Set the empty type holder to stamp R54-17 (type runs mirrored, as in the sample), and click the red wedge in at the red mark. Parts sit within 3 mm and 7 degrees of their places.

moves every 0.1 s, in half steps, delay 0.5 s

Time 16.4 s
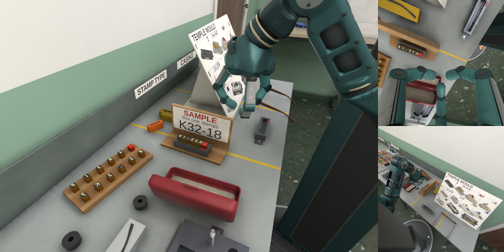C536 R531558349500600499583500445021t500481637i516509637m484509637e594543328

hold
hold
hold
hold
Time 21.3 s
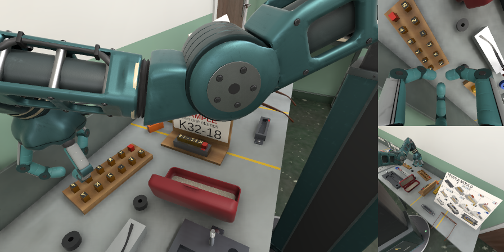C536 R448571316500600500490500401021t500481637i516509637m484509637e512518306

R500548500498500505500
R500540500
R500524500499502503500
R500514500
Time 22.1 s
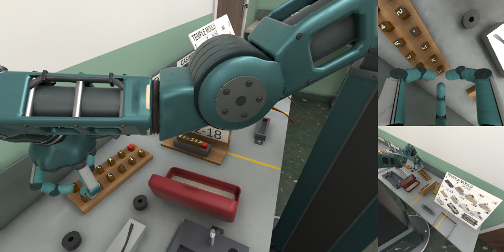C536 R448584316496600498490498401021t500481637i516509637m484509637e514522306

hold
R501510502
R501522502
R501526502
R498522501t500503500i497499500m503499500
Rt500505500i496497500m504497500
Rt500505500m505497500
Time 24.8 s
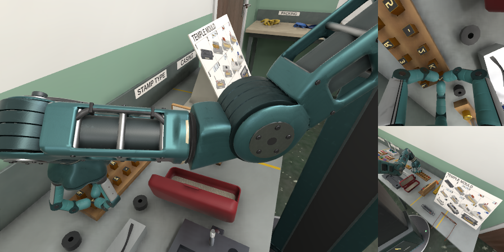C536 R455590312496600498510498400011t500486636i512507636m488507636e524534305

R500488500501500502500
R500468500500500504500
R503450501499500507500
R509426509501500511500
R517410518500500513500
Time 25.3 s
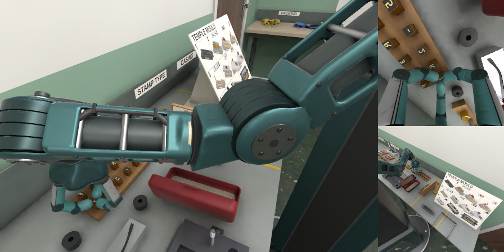C536 R456590312497600497510497401011t500486636i512507636m488507636e525535305

R531406534500500515500
R547416549502500514500
R558436563502500514500
R563456574504500514500
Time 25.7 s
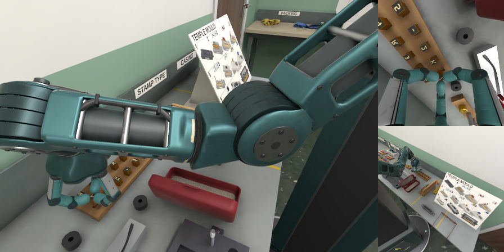C536 R456582312493600497511498401011t500486636i512507636m488507636e527537306

R567476583
R569488587505502502500
R569496587505502497500
R571500586505502496500
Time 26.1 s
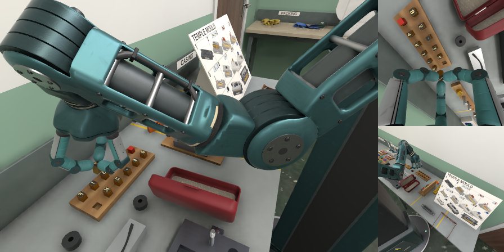C536 R463564320482598498511500401011t500486636i512507636m488507636e533542310

R572500584503502492500
R574500583502502490500
R576500579502500490500
R581500575503500492500
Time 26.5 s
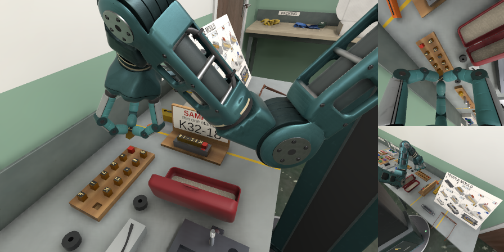C536 R477559337477597501510503401011t500486636i512507636m488507636e542549317

R585500569504500494500
R591500564504502494500
R597500557
R600500549503502497500t500505497i492495493m508494493
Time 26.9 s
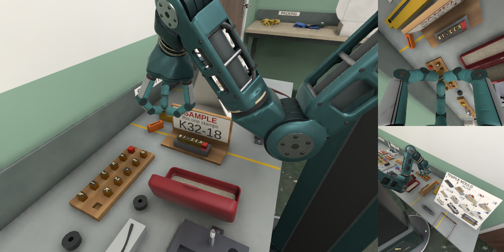C536 R492559354482598502509504401011t500486636i512507636m488507636e549552325

R602502539502500495500
R605506531501500493500
R607516521497500493500
R605526513493502490500
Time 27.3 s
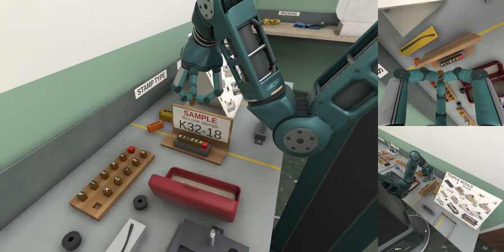C536 R508559366485599504509505401011t500486636i512507636m488507636e556554328

R598544501490502489500
R586560491490500489500t500506497i491494493m509494493
R569574481493500494500
R552582478497500497500
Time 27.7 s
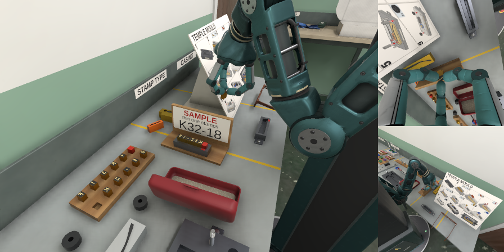C536 R532560376489599505509506401011t500486636i512507636m488507636e570558329

R527574483
R511558490t500505496i492495493m508494493
R502534499t500505497i492495494m508494494
R498516501i493495494m507494494
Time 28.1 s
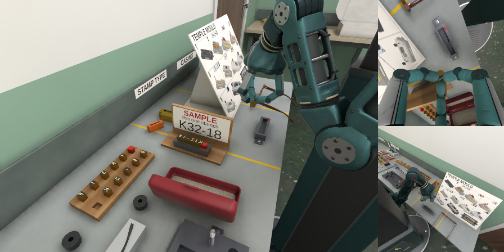C536 R551570375495600498509498400011t500486636i512507636m488507636e583560319

R498506501m507494494
R500502500t500504497m507494494
hold
Ri493496495m507494494
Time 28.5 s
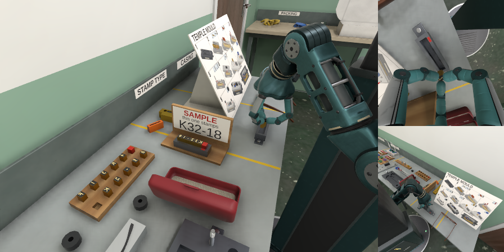C536 R557584372496600497509497400011t500486636i512507635m488507636e589560308

Rm507494494
Rm507494494
Rm507494494
Rm507494494
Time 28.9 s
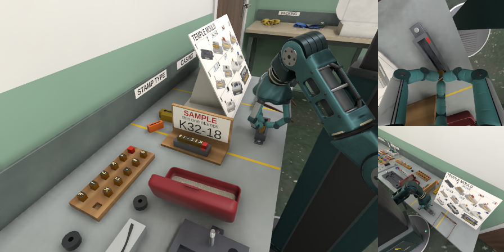C536 R556585372496600497509498400011t500486637i511507635m488507636e590560307

Rm507494494
R501500497507502501500m507494494
R501502497512504503500m507494494
R501504497511504504500m507494494
R501506497m507494494
R499512498m507494493
R499516498m507494493
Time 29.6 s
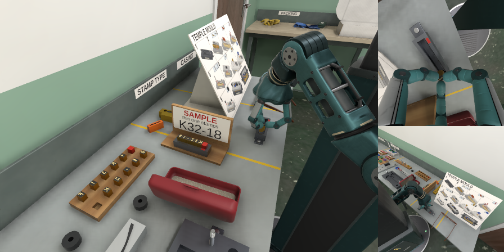C536 R556585372496600499508499400011t500486637i511507635m488507636e590560306

R500512500m507494494
R500506500i495497496m506495495
Rt500501499i498499499m502498499
Rt500499500i501500500m499500500
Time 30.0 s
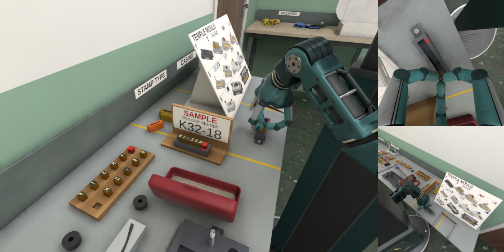C536 R557587372494600504506504400011t500486637i511507635m488507636e593560303

Ri501501500m499501500
Rt500498500i502501500m498501500
Rt500498500m498501500
Ri502501501
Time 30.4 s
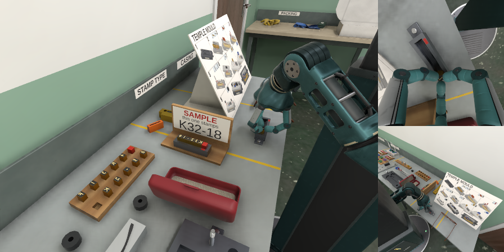C536 R556589372494600503506504400011t500486637i511507635m488507636e594559302

R500498500
hold
R500498500
hold
hold
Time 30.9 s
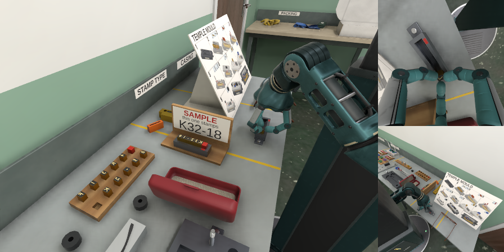C536 R556589372494600503506504400015t500483637i513508635m486508636e594559302

hold
R498484501t500497500i503502500m497501500
R496464502
R483438510t500498500
R467422515
R444416513499498498500
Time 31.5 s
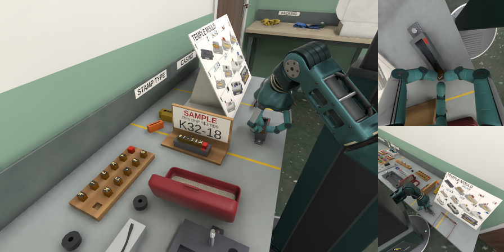C536 R556588372494600503506504400016t500483637i514508636m486508636e594559302

R426424506
R410440491500500500500
R401458477501500502500
R396478467502500504500
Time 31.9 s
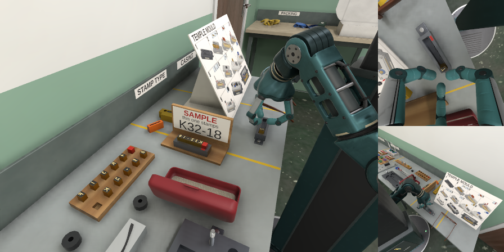C536 R553577373494600504506504400022t500481637i517510636m483510636e588561311

R395490463503500505500
R395498463
R395500465
R395500465499500503500
